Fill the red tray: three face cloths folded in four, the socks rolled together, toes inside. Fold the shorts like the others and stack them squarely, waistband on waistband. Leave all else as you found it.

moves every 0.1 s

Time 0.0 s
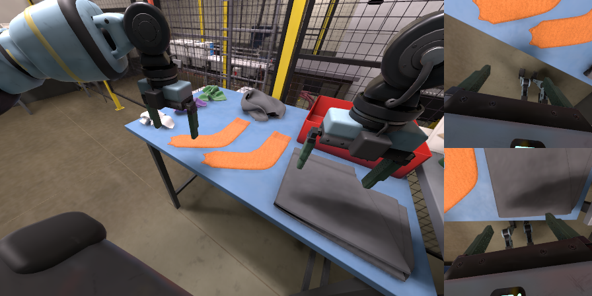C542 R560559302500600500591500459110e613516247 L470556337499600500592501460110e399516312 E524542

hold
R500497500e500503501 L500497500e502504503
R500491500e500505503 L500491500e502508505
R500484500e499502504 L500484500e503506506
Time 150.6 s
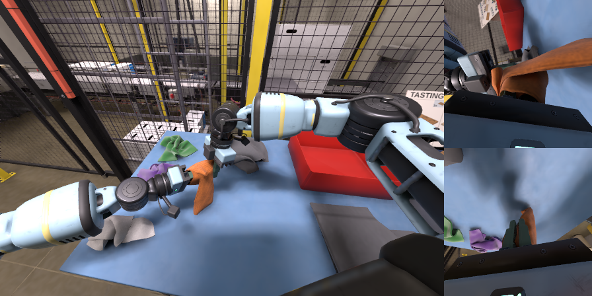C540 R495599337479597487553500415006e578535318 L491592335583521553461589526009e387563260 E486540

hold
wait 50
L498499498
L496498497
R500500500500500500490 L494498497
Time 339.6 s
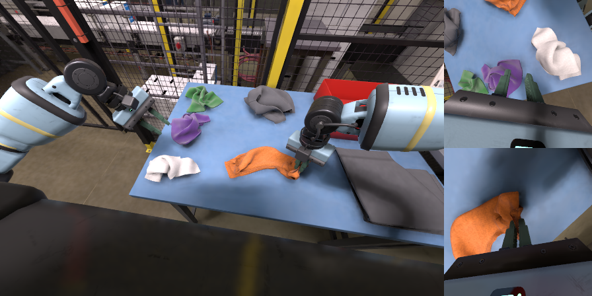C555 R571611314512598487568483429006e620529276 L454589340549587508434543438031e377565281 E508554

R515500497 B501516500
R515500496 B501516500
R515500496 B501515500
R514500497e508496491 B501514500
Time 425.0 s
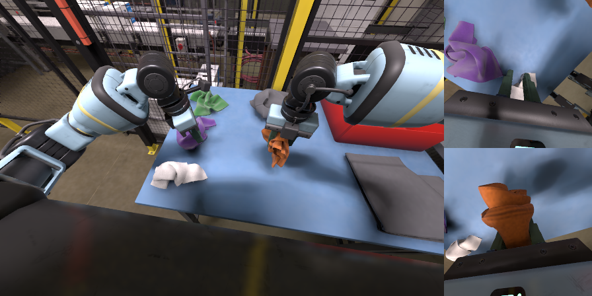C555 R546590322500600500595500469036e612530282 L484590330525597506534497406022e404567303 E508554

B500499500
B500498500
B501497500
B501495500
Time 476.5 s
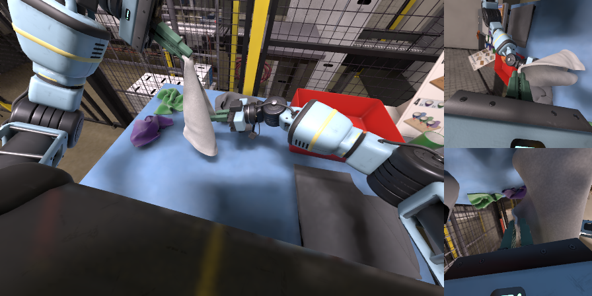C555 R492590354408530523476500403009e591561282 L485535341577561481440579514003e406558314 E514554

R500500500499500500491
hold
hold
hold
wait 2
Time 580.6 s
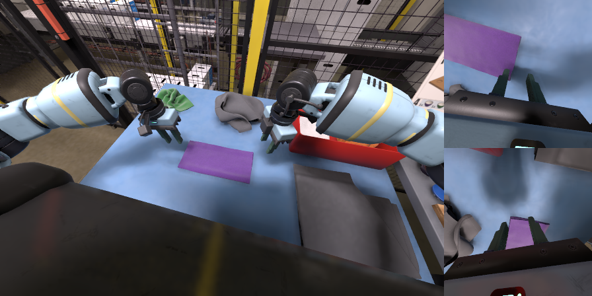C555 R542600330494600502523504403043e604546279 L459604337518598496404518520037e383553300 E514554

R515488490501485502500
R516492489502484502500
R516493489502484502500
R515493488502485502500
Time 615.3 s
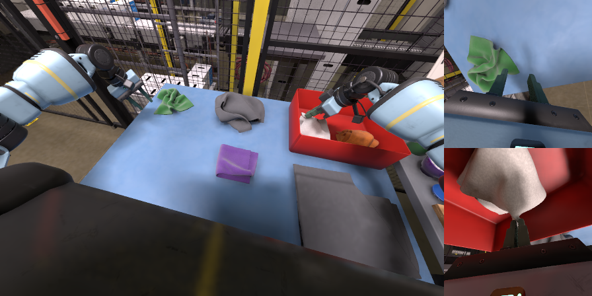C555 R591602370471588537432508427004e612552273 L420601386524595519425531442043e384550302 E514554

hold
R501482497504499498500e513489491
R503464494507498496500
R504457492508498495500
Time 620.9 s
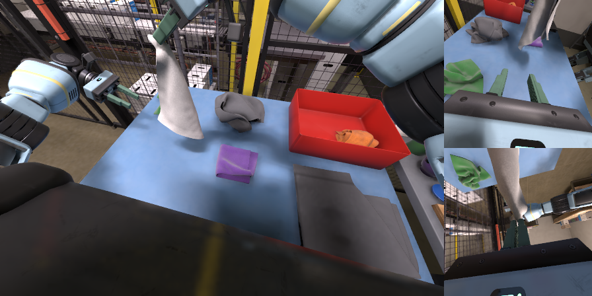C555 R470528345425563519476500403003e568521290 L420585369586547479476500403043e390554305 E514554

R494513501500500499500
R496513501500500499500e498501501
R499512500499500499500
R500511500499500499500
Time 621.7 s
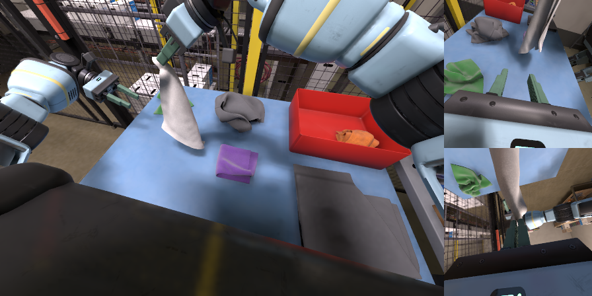C555 R469538345427566518476500403003e567524290 L420585369586547479476500403043e390554305 E514554

R500511500499500499500
R500507500
hold
hold
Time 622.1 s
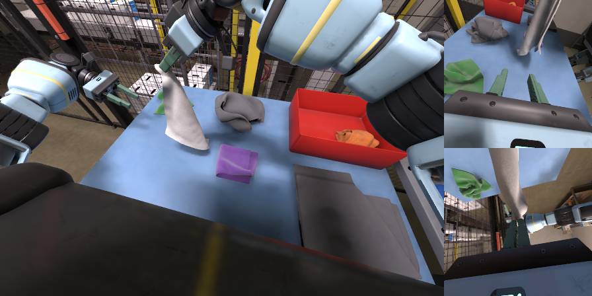C555 R469542345428567518476500403003e568525290 L420585369586547479476500403043e390554305 E514554

hold
hold
hold
hold
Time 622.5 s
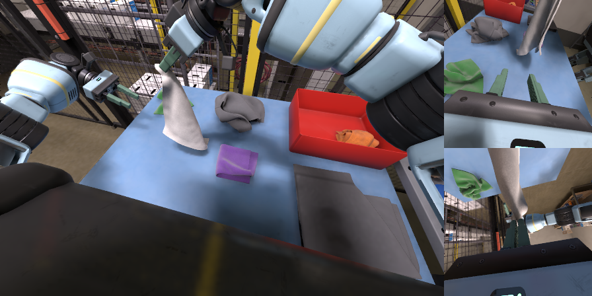C555 R469542345428567518476500403003e568525290 L420585369586547479476500403043e390554305 E514554

hold
hold
hold
hold
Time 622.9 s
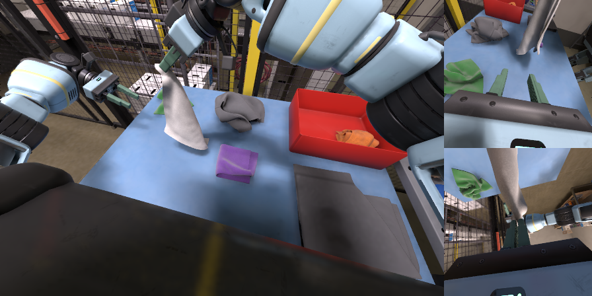C555 R469542345428567518476500403003e568525290 L420585369586547479476500403043e390554305 E514554

hold
hold
hold
hold
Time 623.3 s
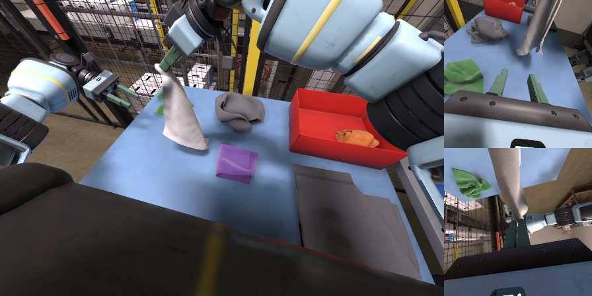C555 R469542345428567518476500403003e568525290 L420585369586547479476500403043e390554305 E514554

hold
hold
hold
hold
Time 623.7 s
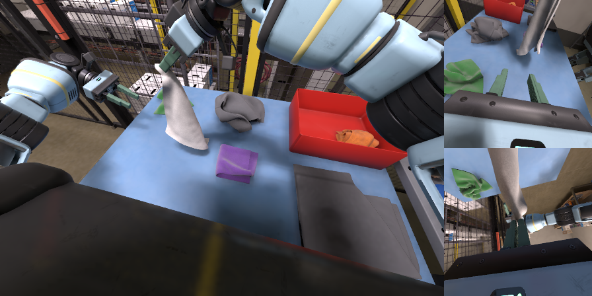C555 R469542345428567518476500403003e568525290 L420585369586547479476500403043e390554305 E514554

hold
hold
hold
hold
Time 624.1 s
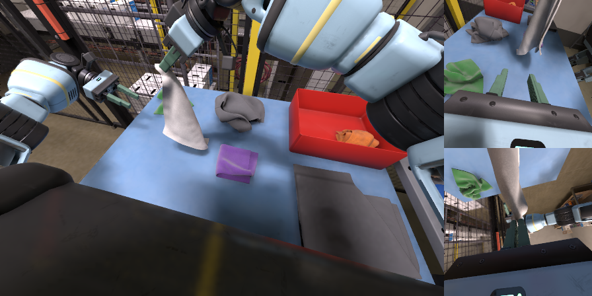C555 R469542345428567518476500403003e568525290 L420585369586547479476500403043e390554305 E514554

hold
L505502491499499499500e484503486
L510503480499498498496e468504473
L512504474499498497500
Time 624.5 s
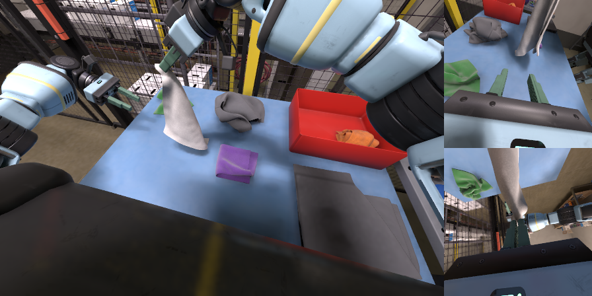C555 R469542345428567518476500403003e567525290 L423585364587546480477500403039e383555299 E514554

L513504472499498497497
L514504472499498497500
L514504472499498496500
L514504476499498497500
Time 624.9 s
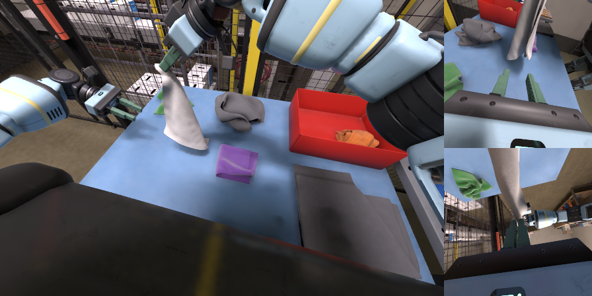C555 R469541345428567518476500403003e568525290 L429587352589541482480500402036e372555287 E514554

L514504482500498498500
L514504486500498498500
L513504488499498498496
L513504488
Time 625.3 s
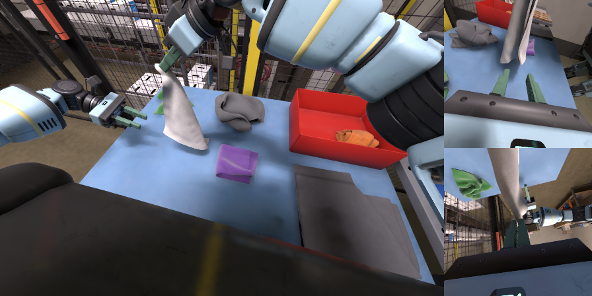C555 R469541345428567518476500403003e567525290 L435589346591539484483500401034e368554281 E514554

L513504488500499499500
L510503491500499499500
L504501496500499499500
hold
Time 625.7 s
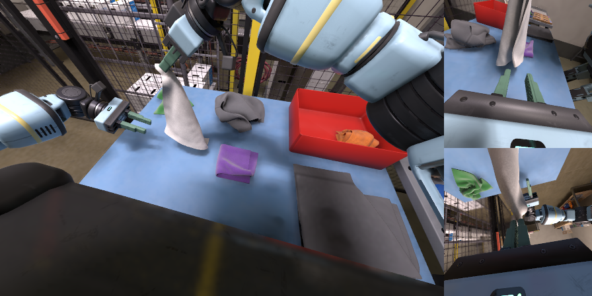C555 R469541345428567518476500403003e567525290 L439590342592537486484500401032e366553278 E514554

hold
hold
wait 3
L501500500
L508502500500502500500
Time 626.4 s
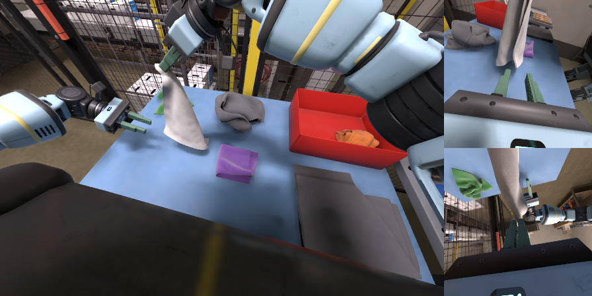C555 R469541345428567518476500403003e568525290 L440590342592537485484500401032e366553278 E514554

L515503499500503500500
L518504498500503500500
L518504498500503500497
L516503498500503500500
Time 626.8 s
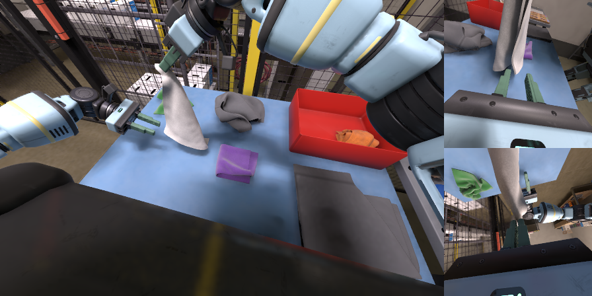C555 R469541345428567518476500403003e568525290 L447592341591537481479500402029e369556281 E514554

L513503497500502500500e504501506
L511504497500501500500
L511504497500501500500
R500500500 L512505497500502500500
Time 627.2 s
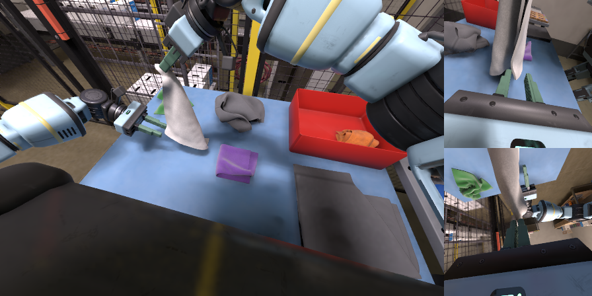C555 R469542345428567518476500403003e568525291 L453594340590537479477500403029e371557284 E514554

L511503497
L507501498
hold
hold
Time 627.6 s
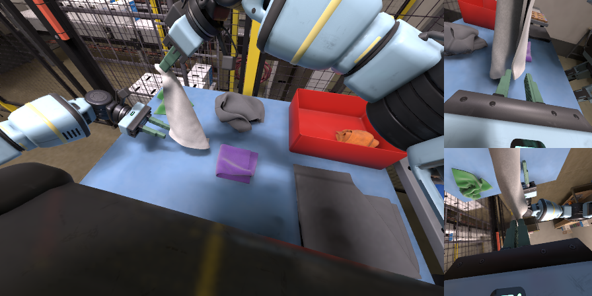C555 R469542345428567518476500403003e568525291 L455594339590537478476500403029e372559284 E514554

L500501500500500500492
hold
L500500500
hold
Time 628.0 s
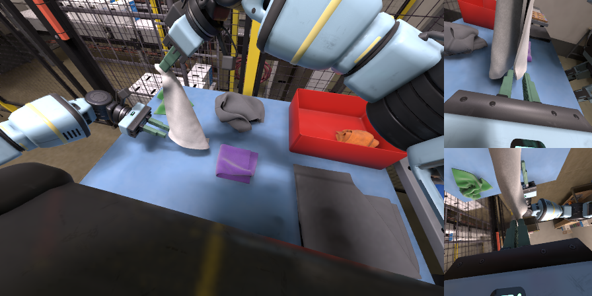C555 R469542345428567518476500403003e567525290 L455595339590537478476500403021e372559284 E514554

L499500500500500500493
hold
L500500500
L500500500500500500495
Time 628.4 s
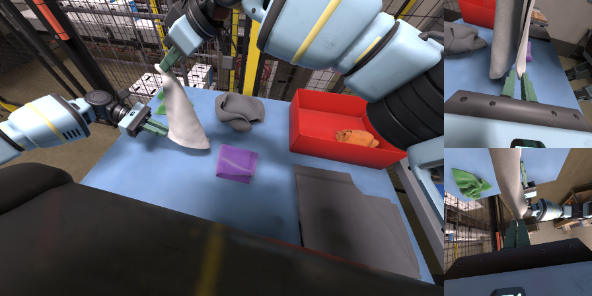C555 R469542345428567518476500403003e568525290 L455595339590537478476500403008e372559284 E514554

hold
L500500500500500500495
hold
hold
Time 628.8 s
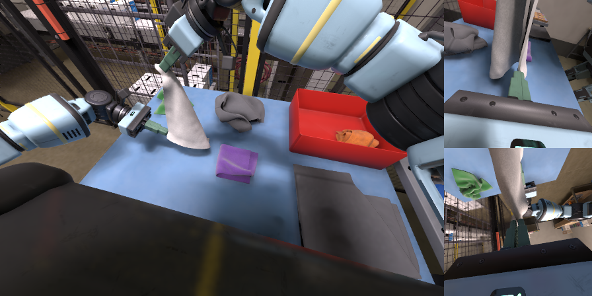C555 R469542345428567518476500403003e567525290 L455595339590537478476500403000e372559284 E514554

hold
hold
hold
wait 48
L495498500500500500511
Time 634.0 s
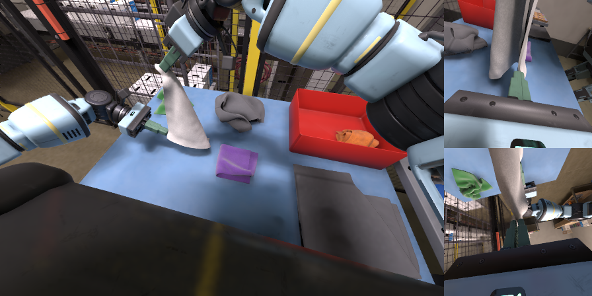C555 R469542345428567518476500403003e567525290 L455595339590537478476500403000e372559284 E514554

L489497500500500500522
L487497500
L487497500500500500512
L487496500
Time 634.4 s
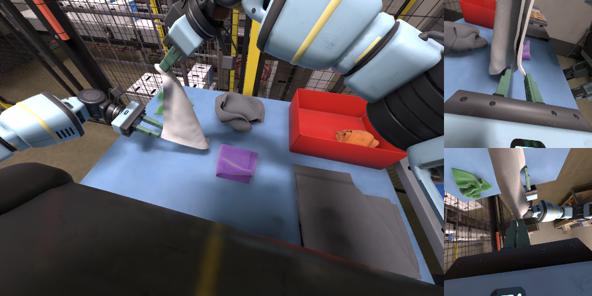C555 R469542345428567518476500403003e568525290 L450593339590537478476500403034e370557283 E514554

L487496500500500500511
L487497501
L488497500
L493498500
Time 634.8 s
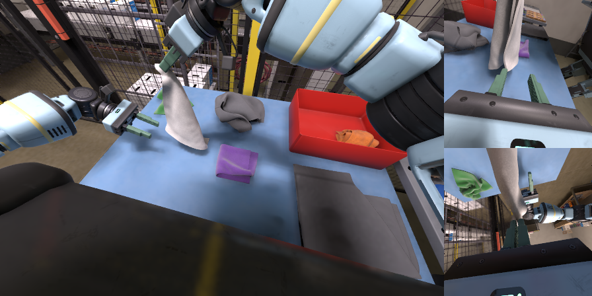C555 R469542345428567518476500403003e568525290 L444592339590537478476500403045e369555281 E514554

hold
hold
hold
hold
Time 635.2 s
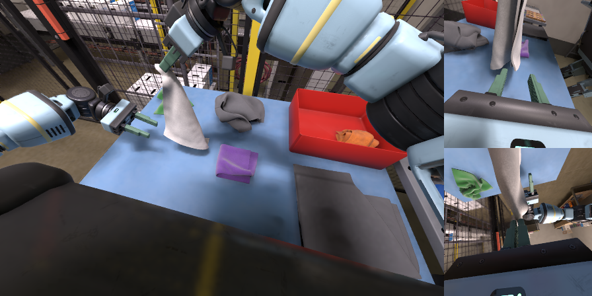C555 R469542345428567518476500403003e567525290 L444592340590537478476500403045e368555281 E514554

hold
hold
hold
hold
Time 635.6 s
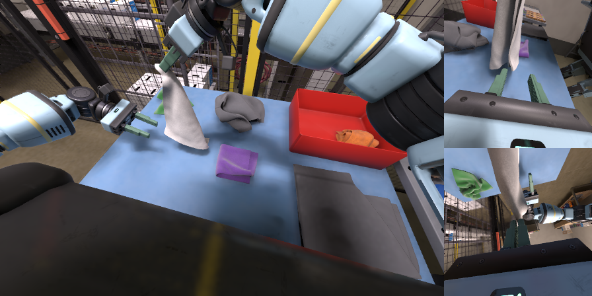C555 R469542345428567518476500403003e567525290 L444592340590537478476500403045e368555281 E514554

hold
hold
hold
hold
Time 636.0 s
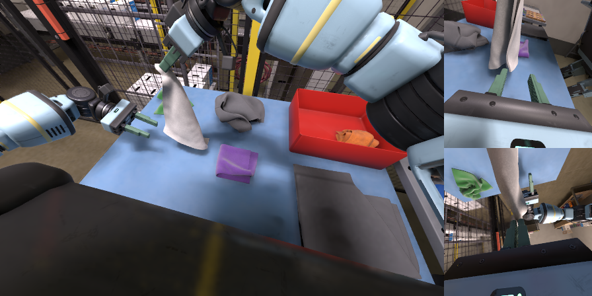C555 R469542345428567518476500403003e567525290 L444592340590537478476500403045e368555281 E514554

hold
hold
hold
hold
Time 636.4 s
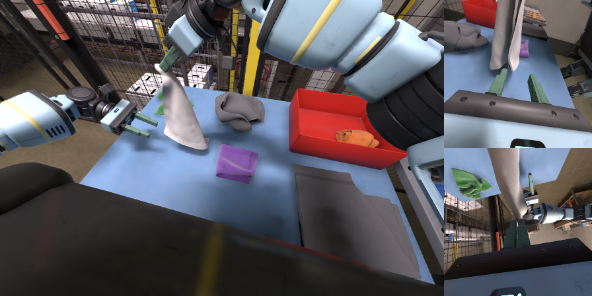C555 R469542345428567518476500403003e567525290 L444592340590537478476500403045e368555281 E514554

hold
hold
hold
L503501501500506500500
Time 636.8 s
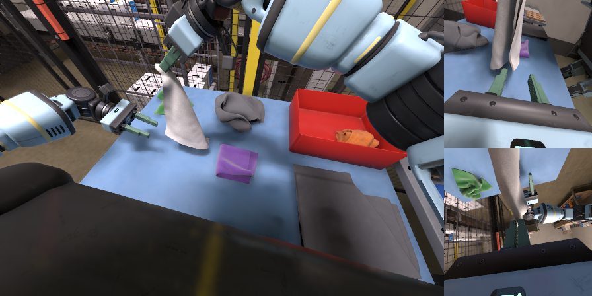C555 R469542345428567518476500403003e567525290 L444592340590537478476500403045e368555281 E514554

L507502502500511500500
L509502504500512500500
L508502504500512500497
L508501503500512500500
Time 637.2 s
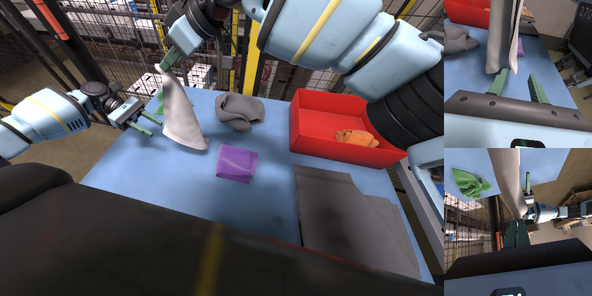C555 R469542345428567518476500403003e567525290 L447592341585537463460500408042e376561289 E514554

L508501502500511500500
L509503499500507500500e511501511
L511504495
L511504492
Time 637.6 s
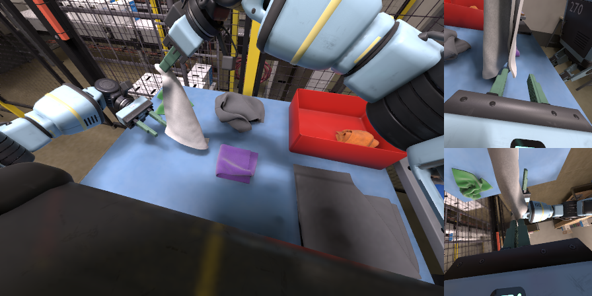C555 R469542345428567518476500403003e567525290 L451594340581537453450500413042e381562294 E514554

L511505492
L511504493
L511503494
L507502496
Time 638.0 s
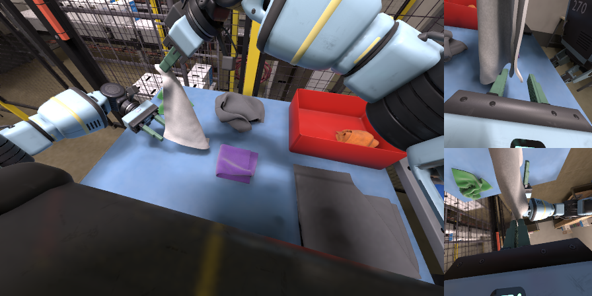C555 R469542345428567518476500403003e567526290 L456596337581537454450500413042e380564293 E514554

hold
hold
hold
hold
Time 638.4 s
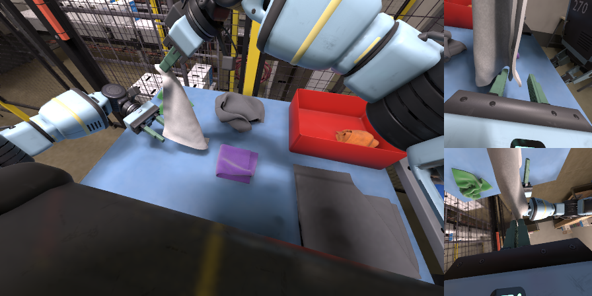C555 R469542345428567518476500403003e568526290 L456596337581537454450500413042e380564293 E514554

hold
hold
hold
hold
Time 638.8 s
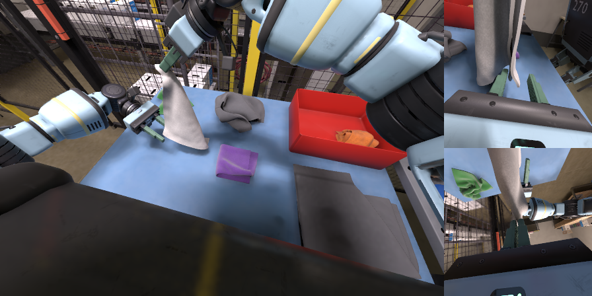C555 R469542345428567518476500403003e568526290 L456596337581537454450500413042e380564293 E514554

hold
hold
hold
hold
hold
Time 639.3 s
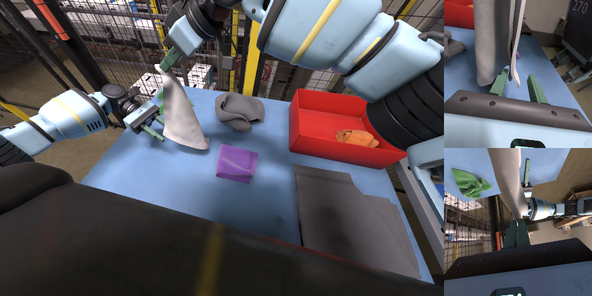C555 R469542345428567518476500403003e568526291 L456596337581537454450500413042e380564293 E514554

hold
hold
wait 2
L500500500500500500490
hold
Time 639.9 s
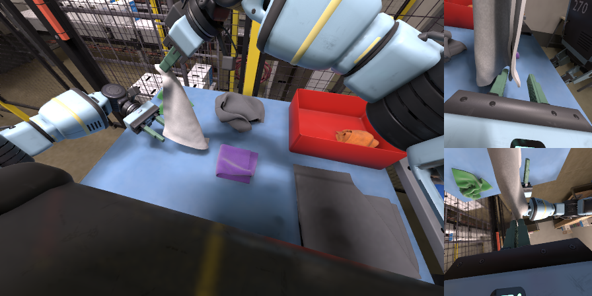C555 R469542345428567518476500403003e568526291 L456596337581537454450500413034e380564293 E514554

L500500501
hold
L500500500500500500490
L500500500
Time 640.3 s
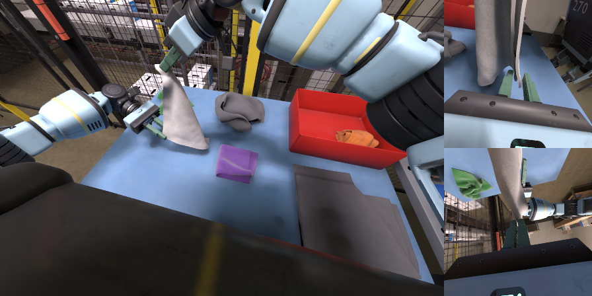C555 R469542345428567518476500403003e568526290 L456596337581537454450500413022e381564293 E514554

hold
hold
hold
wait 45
L500500500500500500490
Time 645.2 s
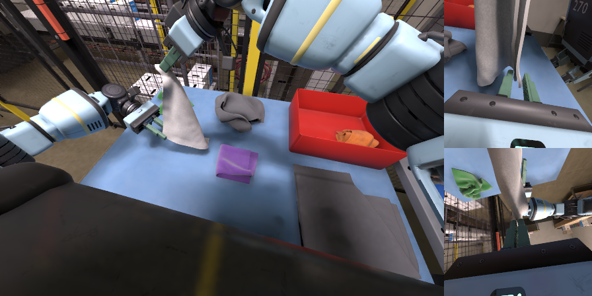C555 R469542345428567518476500403003e568526290 L456596337581537454450500413022e381564293 E514554

hold
hold
L500500501500500500497
hold
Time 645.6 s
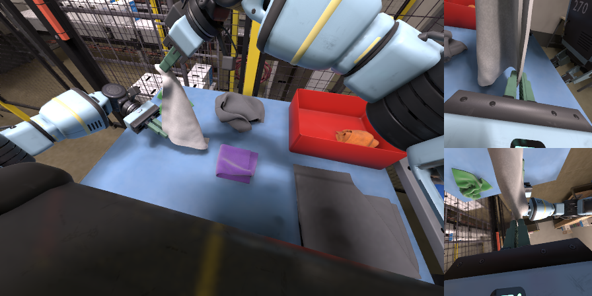C555 R469542345428567518476500403003e568526291 L456596338581537454450500413008e381564294 E514554

L500500500500500500503
L500500499500500500495
L500500500500500500495
hold
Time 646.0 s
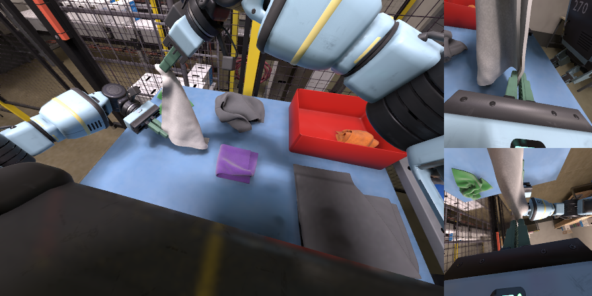C555 R469542345428567518476500403003e568526291 L456596337581537454450500413005e381564294 E514554

hold
hold
L500500500500500500490
hold
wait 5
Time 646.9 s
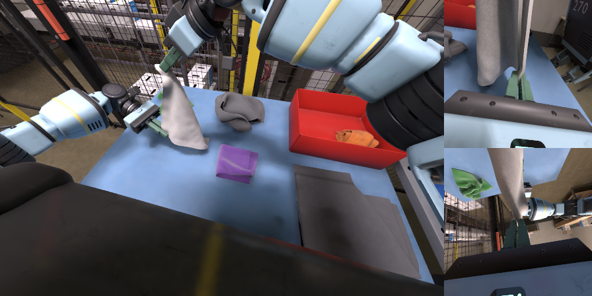C555 R469542345428567518476500403003e568526291 L456596338581537454450500413005e381564294 E514554

L500500500500500500510
L500500500500500500508
hold
hold
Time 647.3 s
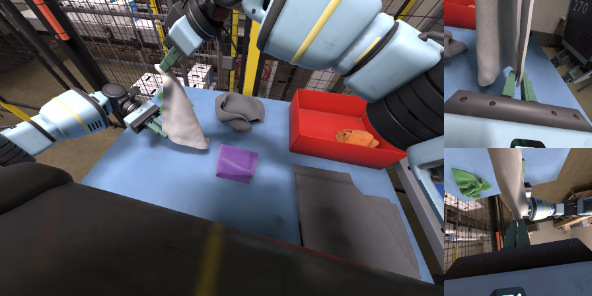C555 R469542345428567518476500403003e568526290 L456596338581537454450500413013e381564294 E514554

hold
hold
L500500500500500500513
hold
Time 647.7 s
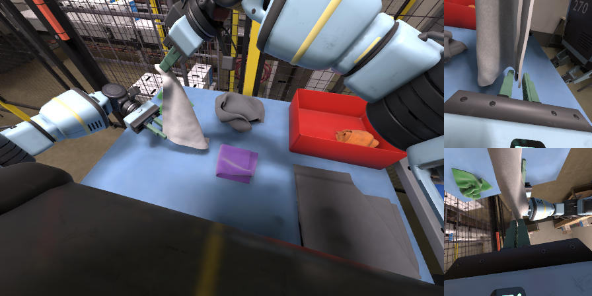C555 R469542345428567518476500403003e568526290 L456596338581537454450500413025e381564294 E514554

hold
hold
hold
L498500502
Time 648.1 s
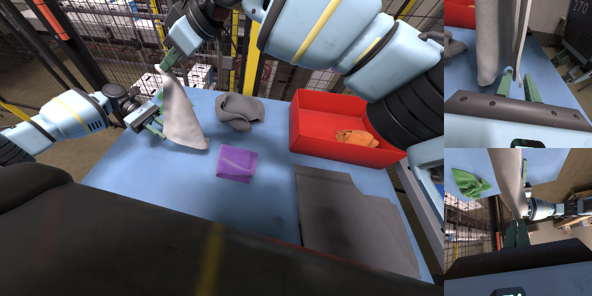C555 R469542345428567518476500403003e568526290 L456596338581537454450500413026e381564294 E514554

L496499503
L495499503
L496499502
hold
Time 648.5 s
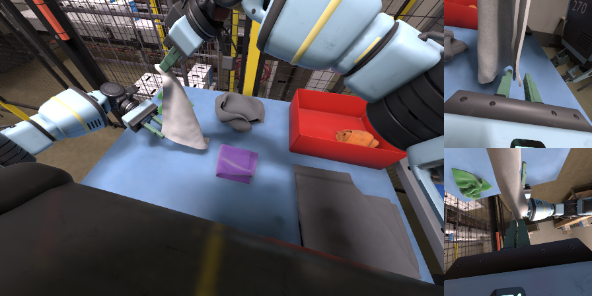C555 R469542345428567518476500403003e568526291 L454595339581537454450500413026e381564294 E514554

hold
L500500500500500501492
hold
hold
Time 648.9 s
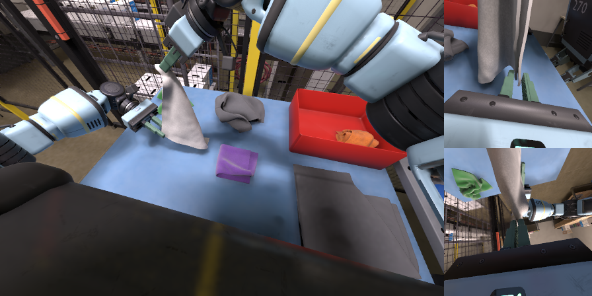C555 R469542345428567518476500403003e568526291 L454595339580537454450500413018e381564294 E514554

hold
L500500500500500500491
hold
hold
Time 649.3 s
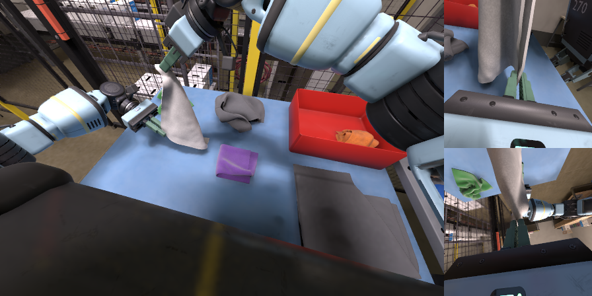C555 R469542345428567518476500403003e568526291 L454595339580537454450500413008e381564294 E514554

hold
L500500500500500500495
hold
hold
